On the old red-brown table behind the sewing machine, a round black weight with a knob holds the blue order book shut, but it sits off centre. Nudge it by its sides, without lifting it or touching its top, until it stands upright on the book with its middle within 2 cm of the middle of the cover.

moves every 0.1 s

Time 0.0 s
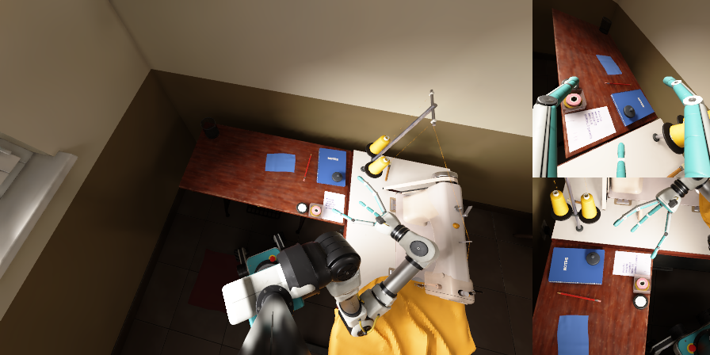C569 R594709309455551573583494556175t500404700i583548700m417548700e585724197

R499499500
B500503500
B499512500
B499524500
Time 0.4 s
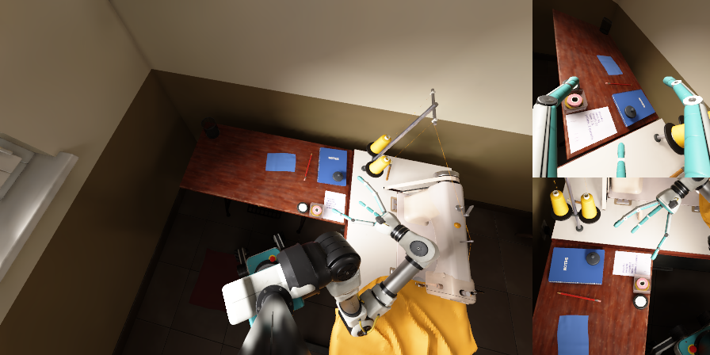C569 R593710308454551573583494556175t500404700i583548700m417548700e584724196

B498537500
B498547500
B497555500
B497561500
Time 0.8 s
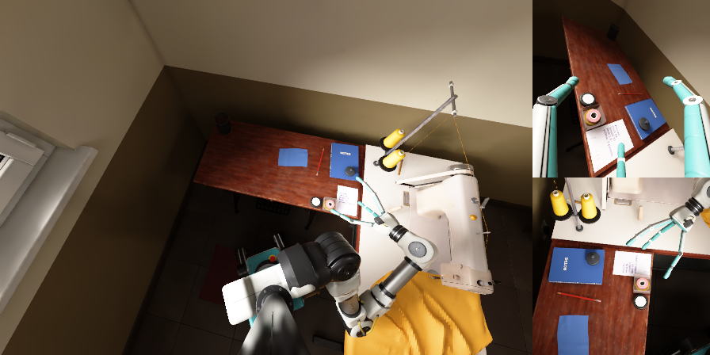C569 R591709308455552573583494556175t500404700i583548700m417548700e585724197

B497564500
B497564500
B496563499
B496560499
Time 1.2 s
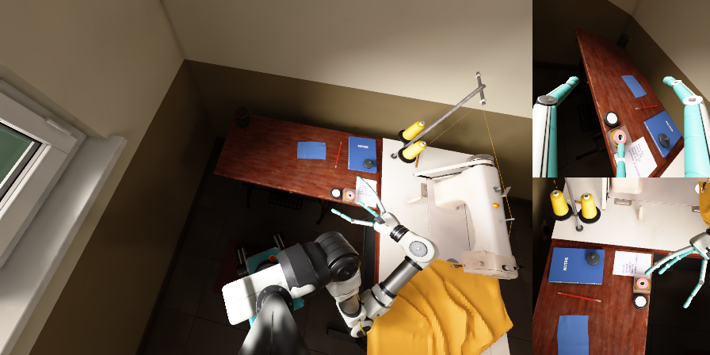C569 R594709309455551573583493556175t500404700i583548700m417548700e588724198

B497554500
B498547500
B498538500
B499527500
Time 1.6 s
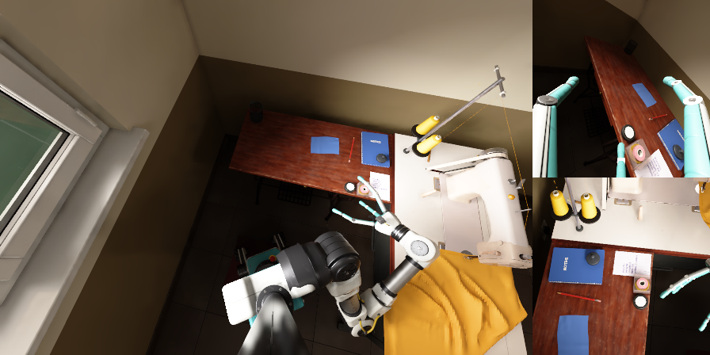C568 R596709310455551573583493556175t500404700i583548700m417548700e590725199

B499514500
hold
hold
hold
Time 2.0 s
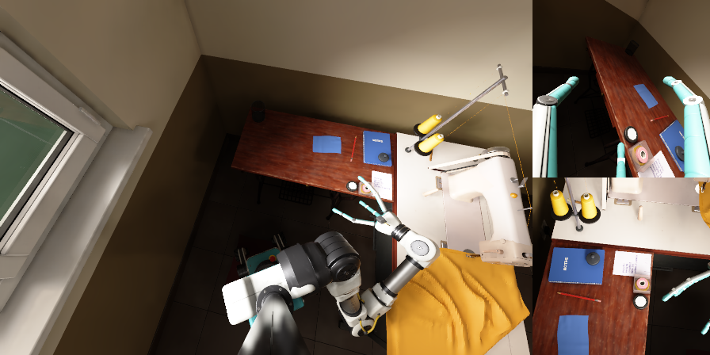C568 R596709310455551573583494556175t500404700i583548700m417548700e587725198

hold
hold
hold
R497498499t500504499m504498500 B500500500
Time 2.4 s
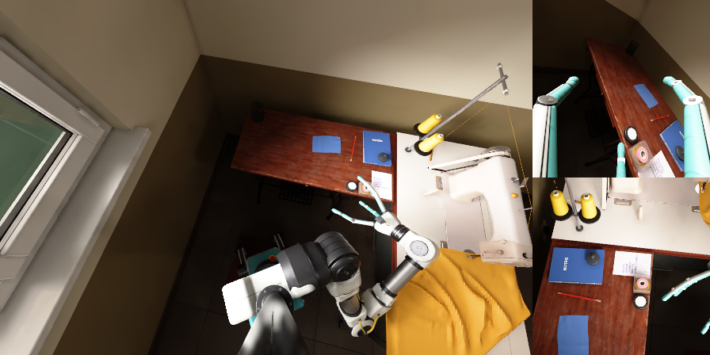C569 R594709309455551573583494556175t500404700i583548700m417548700e586724197

Rt500518504m517490505
Rt500526506m523487506
Rt500526505m523487505
Rt500527503m523487503
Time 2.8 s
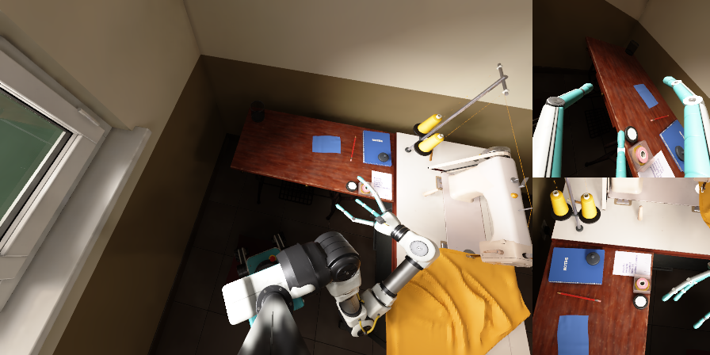C569 R595709309455551573583494556139t500434705i583548700m443533706e586724197

Rt500525501m522488501
Rt500520500m517490500
Rt500514498m512493498
Rt500510497m509495497
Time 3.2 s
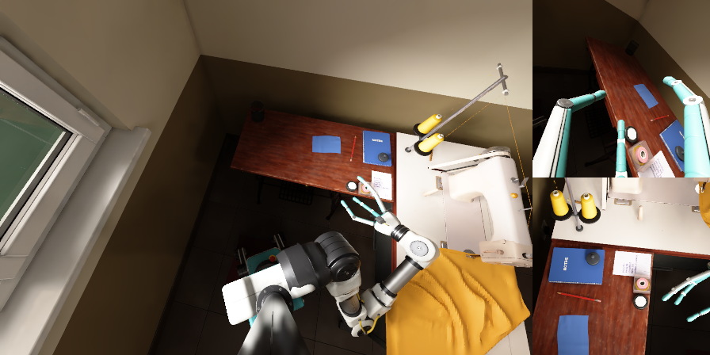C569 R595709309455551573583494556104t500461705i583548700m465521705e586724197

Rt500509497m508495497
Rt500509496m507495497
Rt500508497m507496497
Rt500505498m506497497
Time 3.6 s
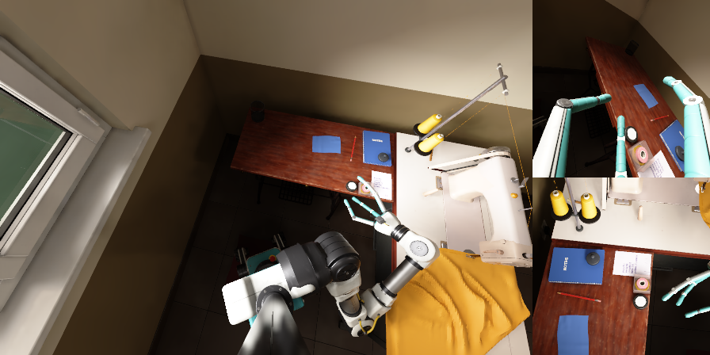C569 R595709309455551573583494556089t500472700i583548700m475515701e586724197

Rt500502499
hold
hold
R499498500
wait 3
